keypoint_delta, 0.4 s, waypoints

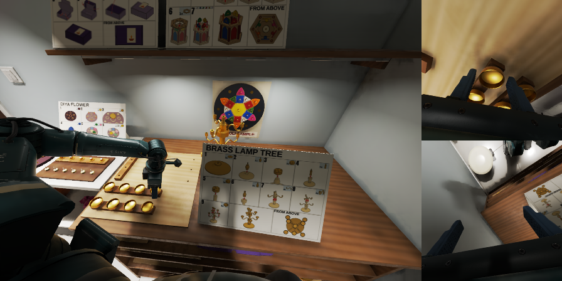R 498 139 32, 0 100 -1, -91 0 42, 110. L -235 511 369, -22 97 -5, 23 1 -97, 56. Base. Head 25 35. Camera 555, 0 57 82, 100 0 0

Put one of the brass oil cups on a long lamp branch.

R500500500 L500500500490500543510500457 B500500500 E499500
